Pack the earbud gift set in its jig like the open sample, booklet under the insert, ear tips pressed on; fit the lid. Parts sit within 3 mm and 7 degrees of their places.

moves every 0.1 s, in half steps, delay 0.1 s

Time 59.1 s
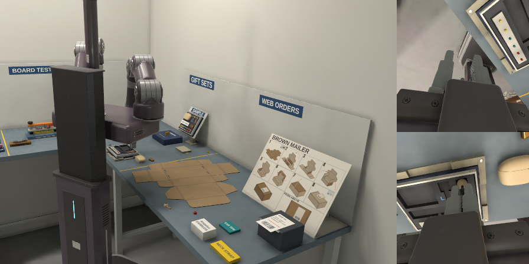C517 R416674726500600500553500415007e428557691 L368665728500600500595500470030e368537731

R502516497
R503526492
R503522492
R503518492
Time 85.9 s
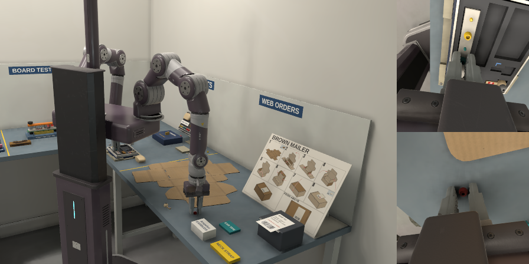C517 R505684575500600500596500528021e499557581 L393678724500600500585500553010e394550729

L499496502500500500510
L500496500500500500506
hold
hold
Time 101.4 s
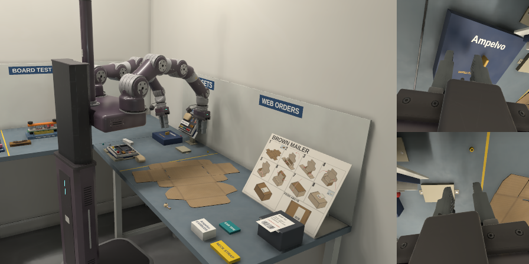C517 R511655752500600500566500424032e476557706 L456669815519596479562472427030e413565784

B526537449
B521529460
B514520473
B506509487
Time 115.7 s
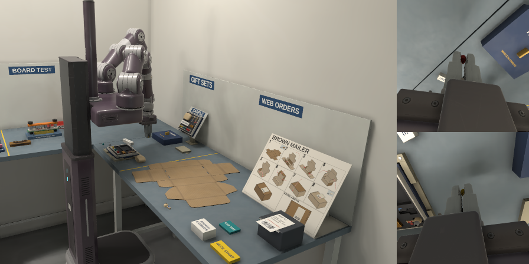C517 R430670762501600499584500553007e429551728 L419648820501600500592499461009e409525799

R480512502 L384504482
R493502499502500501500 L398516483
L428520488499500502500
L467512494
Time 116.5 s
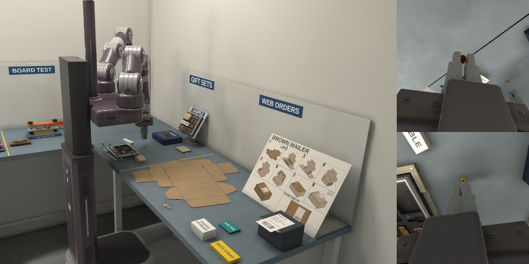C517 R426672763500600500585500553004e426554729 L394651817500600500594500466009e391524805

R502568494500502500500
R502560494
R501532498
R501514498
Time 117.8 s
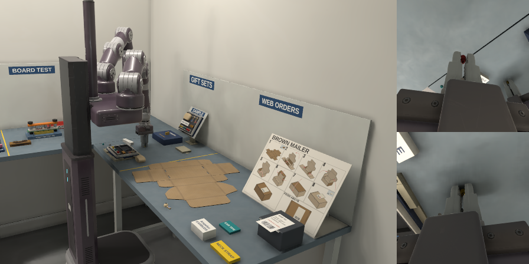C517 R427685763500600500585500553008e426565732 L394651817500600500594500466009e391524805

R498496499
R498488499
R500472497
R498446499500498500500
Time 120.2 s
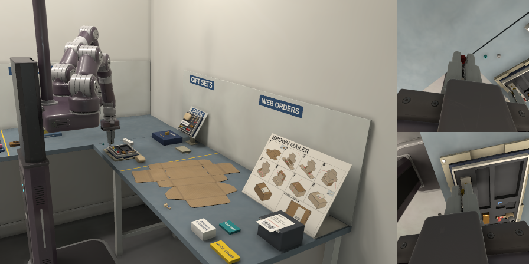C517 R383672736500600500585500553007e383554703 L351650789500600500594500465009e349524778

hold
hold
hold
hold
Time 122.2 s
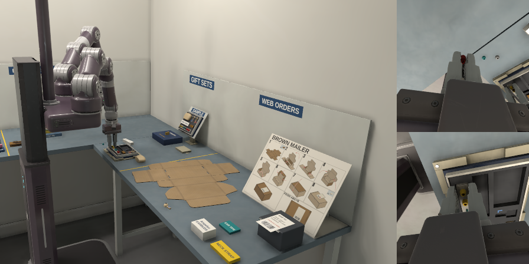C517 R385677737500600500585500553019e384558704 L352651790500600500594500465009e349524778

hold
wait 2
R500486497 L506494487500510500500
R500474497500502500500 L515490471500522500500
R506470492500506500500 L530490450500542500500
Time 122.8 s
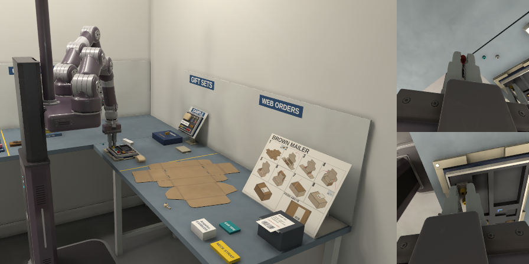C517 R384676737500600500585500553014e384557704 L352650789500600500593500463009e349523778

R515468484500512500500 L544494428500560500500
R536460465500524500500 L553502414500574500500
R559454442500534500516 L555512408500580500500
R577460429500540500500 L556518407500582500500
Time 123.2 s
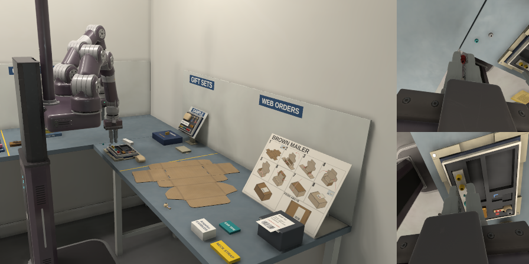C517 R388669733500600500590500544014e387550701 L361650776500600500570500428009e360522772

R586468420498544499500 L556524407500582500500
R590478416498546499500 L556528407498582499500
R590486413498546499500 L555532411498582499500
R593492413498544499500 L555536411498582499500
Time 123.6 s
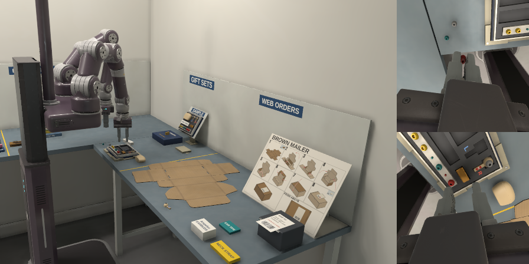C517 R406662717500600501599500514030e399540691 L374655756499600500517500401009e380528762

R593498413498540499500 L555538411500582497500
R586506418498528499500 L554538413500582497500
R577514426498518499500 L553540414498580499500
R556516445 L552540419497576500500
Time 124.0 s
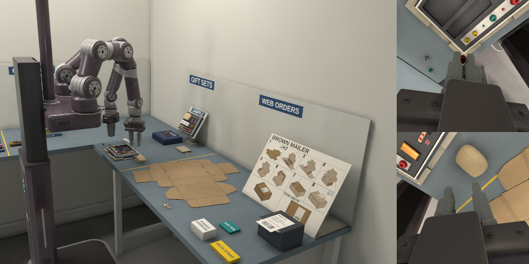C517 R425661699500600501599501486030e413538682 L385663738499600501457501410009e398537741

R535514466498502499500 L546536426497570500500
R515506484 L532526446498552499500
L519516469497532498500
L508508486497516498500
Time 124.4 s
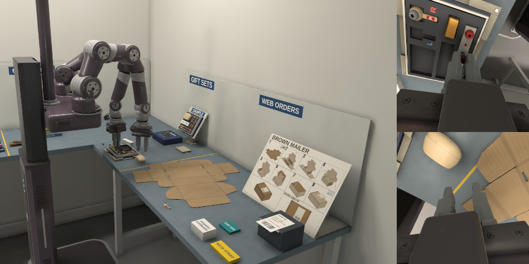C517 R434664691500600500598501482030e421540677 L395671722499600501419500441009e405544723

Le484500495
Le484498498
Le484496498
hold
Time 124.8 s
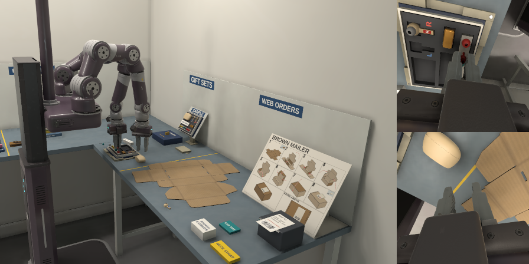C517 R434664691500600500598500482030e420540677 L396672721500600500415500447009e405545721

hold
L496512499
L494522498501500498500
L497520498
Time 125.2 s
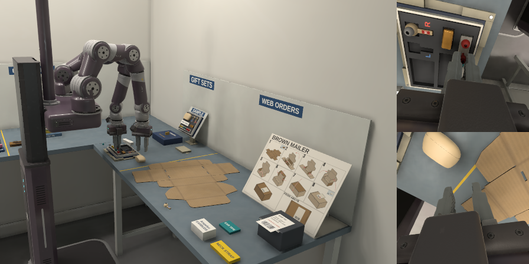C517 R434664691500600500598500482030e420540677 L396674720500600500415500447009e406546721

L498514499502500501495
L497518500
L496524499
L496520499
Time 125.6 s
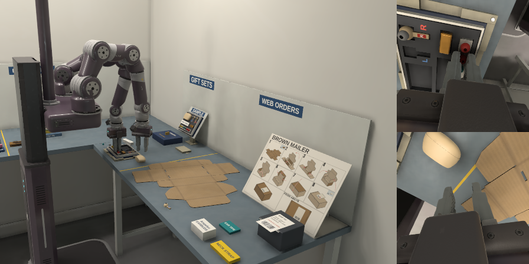C517 R434664691500600500598500482030e420540677 L396677720500600501415500447011e407550720

L496514499
L497506500
L497498500
L497496500
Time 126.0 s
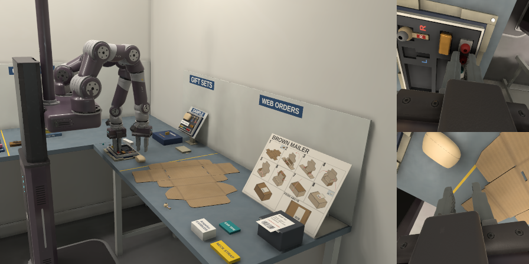C517 R434664691500600500598500482030e421540677 L396677720500600501415500447012e407551720

L497496500500500500510
L498496499500500500506
hold
hold
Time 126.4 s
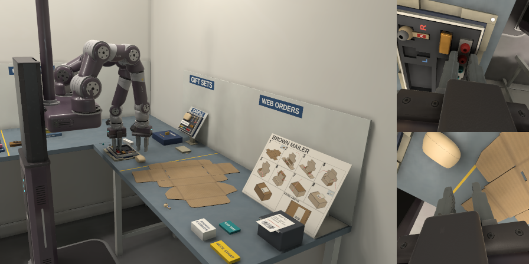C517 R434664691500600500598500482030e420540677 L396677720500600500415500447018e407550720

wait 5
L496500502
hold
hold
hold
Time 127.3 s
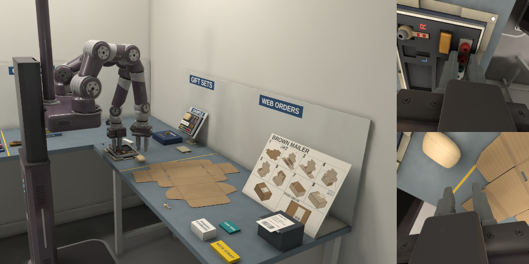C517 R434664691500600500598500482030e420540677 L395677720499600500415500447018e407550721

R504496485500496500508 L498488499
R511492467500490500500 L497476500
R523488439500480500500 L494470508
R535486411500472500500 L485470519
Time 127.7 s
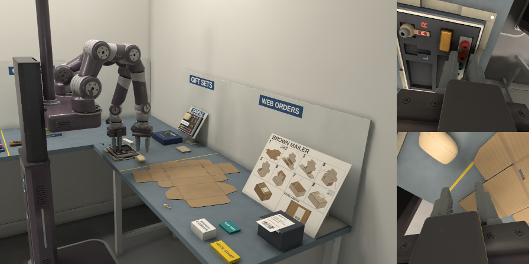C517 R435664688500600500599500486038e422539675 L395675721500600500415500447018e406548721

R540490392500468500500 L468472544
R545494382500464500500 L447474573500500500514
R546498378498462499500e534500409 L435484594
R545500380498462499500 L428496604
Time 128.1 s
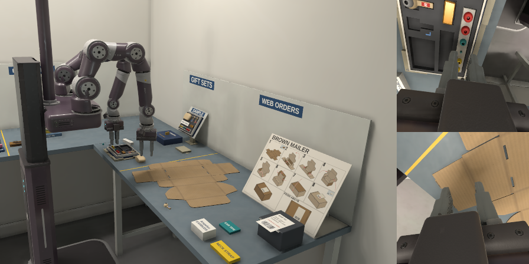C517 R444662666499600501600500509038e430536659 L389669730500600500415500447022e402542733

R543504378498464499500 L425508604
R544506377498464499500 L428514604503502500500
R546510378497462498500 L433522597
R547514376496462499500 L437526588
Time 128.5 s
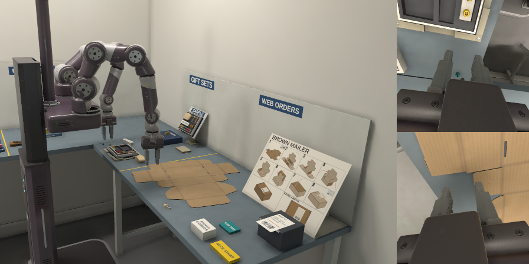C517 R454663641500600501593500536038e436538639 L374670752500600499415500448032e386544764

R546516375497466500500 L455526564
R544518377498470499500 L474518538
R546520378498476499500 L489508517
R546522378496484499500
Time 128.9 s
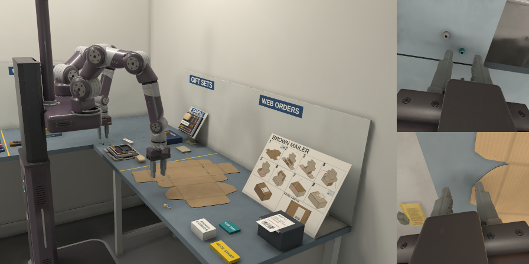C517 R463666616500600501581500558038e440544621 L365675767500600500415500448032e372549779

R542524386 L497500500
R537522399
R527516427498500499500
R516510454
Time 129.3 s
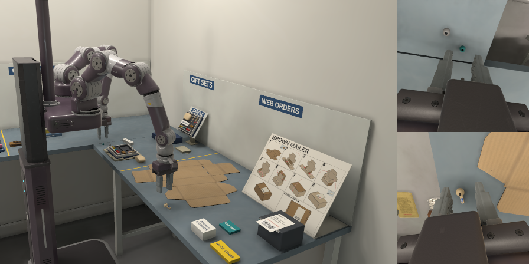C517 R473672592499600501577500564038e442553607 L364675767500600501415500448032e371549779

R506506479
hold
hold
hold
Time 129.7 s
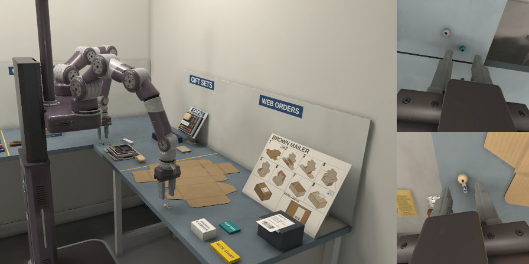C517 R475674586500600501577500564038e443557603 L364675767500600501415500448032e372549779

R498496499
hold
R497510500500500500487 L500512500498500499487
R499534502500496500500 L500536500
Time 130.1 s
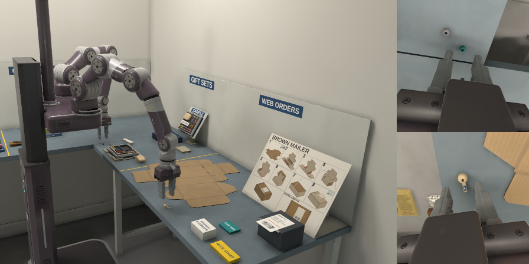C517 R475673586500600500577500564038e443557603 L364675767500600501415500448032e372549779

R499548502 L499544502
R499544502498498499500 L497534500
R497530500 L497520500
R496514499 L498510499
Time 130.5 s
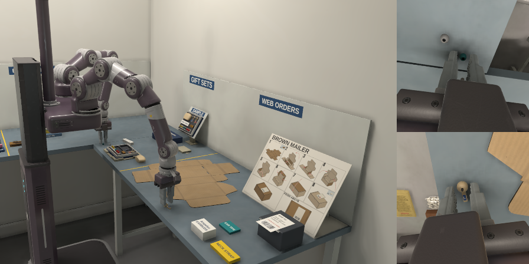C517 R475682586500600500575500566025e444565603 L365683767500600500415500448019e372557781

R498504499 L499504502
L497502500
hold
hold
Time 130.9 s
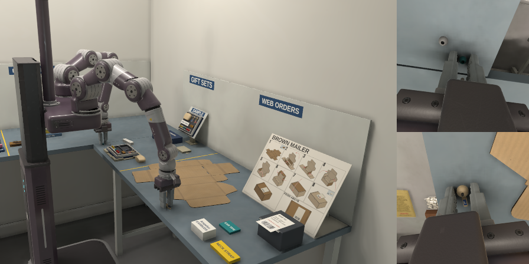C517 R475684586500600500575500566025e445567603 L364685767500600500415500448019e372559781

R497498500500500500485
hold
hold
hold
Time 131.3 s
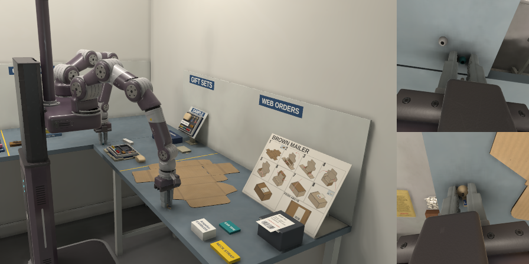C517 R475684586500600500575500566017e445567603 L364685767500600500415500448019e373559781

hold
R497498500500500500504
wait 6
R499498502
hold
hold
hold
R497498500 L499500502500500500488
hold
hold
L498498499
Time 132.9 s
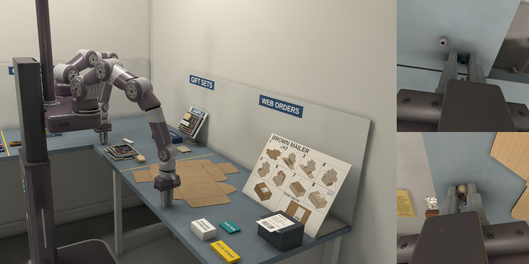C517 R475684586500600500575500566017e445567603 L365685767500600500415500448019e373559781

hold
hold
hold
L497500500500500500497
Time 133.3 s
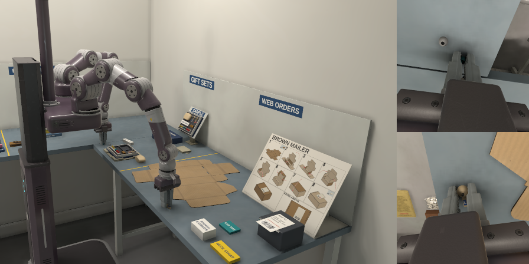C517 R475684586500600500575500566017e445567603 L365685767500600500415500448008e373559781

Re493504505 L497494500e502500501
L497482500e499484502
L500474497e501474496
L502470494
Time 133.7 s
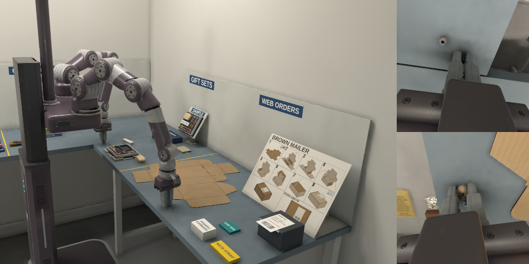C517 R475684586500600500575500566017e444567603 L364683767500600500415500448007e373557781

L513464480
L529456457500498500500
L542454434
L552462419
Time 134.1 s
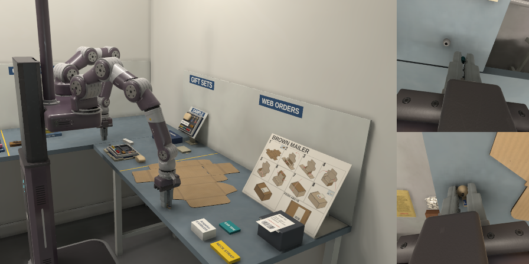C517 R475684586500600500575500566017e444567603 L368675762500600500415500447007e378550775

L558472414
L561482410
L558494414
L555506418
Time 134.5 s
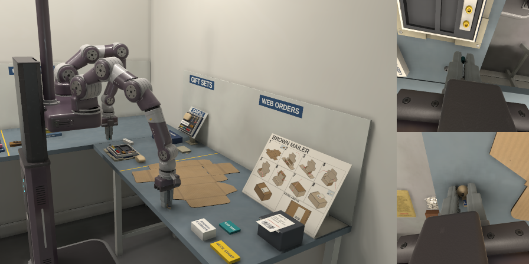C517 R475684586500600500575500566017e444567603 L380669744500600501415500447007e395543752

L545514434
L529514457
L513510477
L503506492
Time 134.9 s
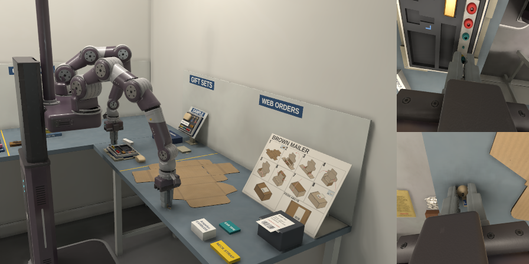C517 R475684586500600500575500566017e444567603 L390671730499600501415500447007e403545733

hold
hold
hold
L499512502
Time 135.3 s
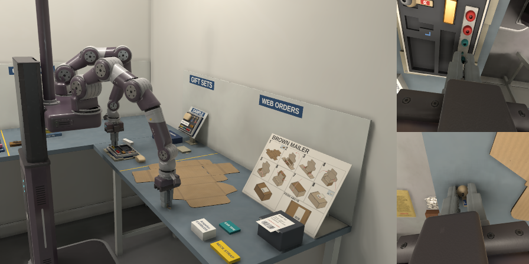C517 R475684586500600500575500566017e444567603 L390672729500600500415500447007e403546732

L499524502498498499500
L499522502
L497514500500500500500
L496516499
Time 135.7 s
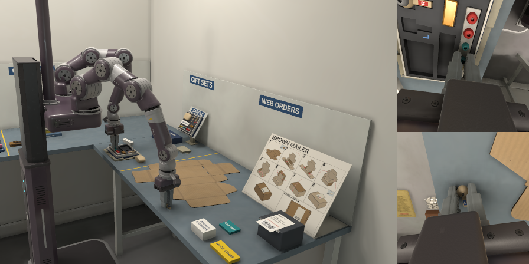C517 R475684586500600500575500566017e444567603 L391676729500600499416500446008e404550733

L496524499
L496520499
L496512499500500500495
L496504499499500502495
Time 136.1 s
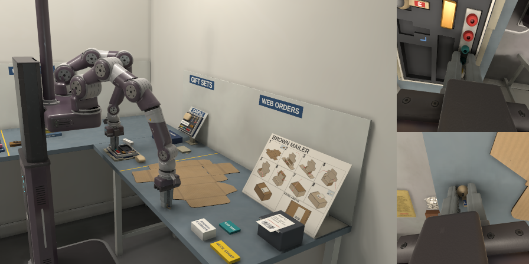C517 R475684586500600500575500566017e444567603 L391678729500600500416500446010e405552732

L497496500499500502495
L497494500
L497496500500500500510
L497498500500500500506
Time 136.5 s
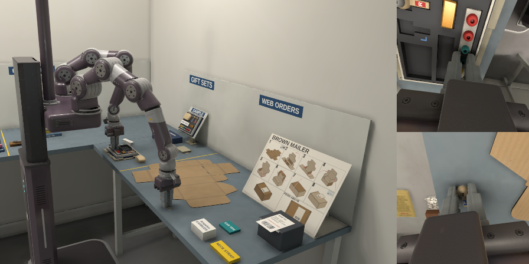C517 R475684586500600500575501566017e444567603 L391677729500600500416500446010e405551732

L497498500
hold
hold
hold
R497486500 L497488500
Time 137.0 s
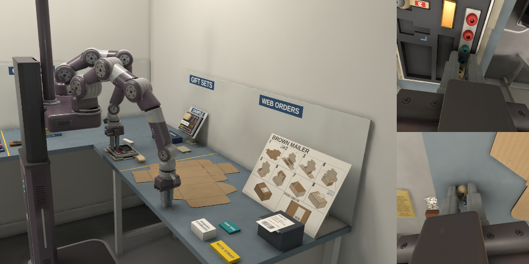C517 R475684586500600500575500566017e444567603 L391677729500600500416500446016e405551732

R497474500500502500500 L496470502
R495472503500510500500 L497436508500494500500
R491474508500520500500 L494408513500490500514
R484466520500540500500 L494398523500488500500
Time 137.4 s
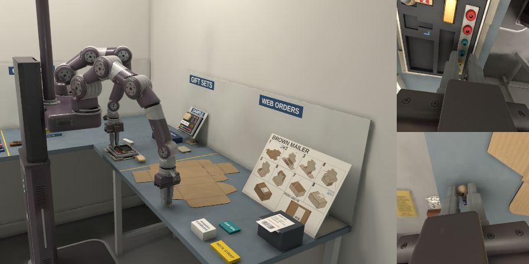C517 R475681587500600500577500563017e443563604 L390670729500600500416500445016e402543732

R474460533500560500500 L494408533500488500500
R465460547500572500500 L496444525500492500500
R459464554500576500500 L497482510
R457470558500578500500
